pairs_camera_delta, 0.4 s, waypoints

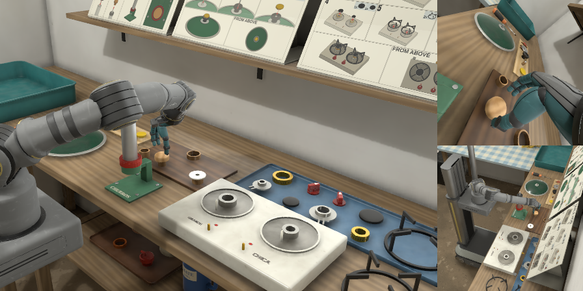R -170 3 1384, -2 90 43, -54 -38 75, 57, tips 13 4 105, 18 74 106, 3 74 106. Base. Camera 1499, 2 -90 -43

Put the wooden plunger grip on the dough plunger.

position x=-1 y=+14 z=+6 grip=+1 thumb thumb_x=+0 thumb_y=+0 thumb_z=+0 index index_x=+0 index_y=+0 index_z=+0 middle middle_x=+0 middle_y=+1 middle_z=+0
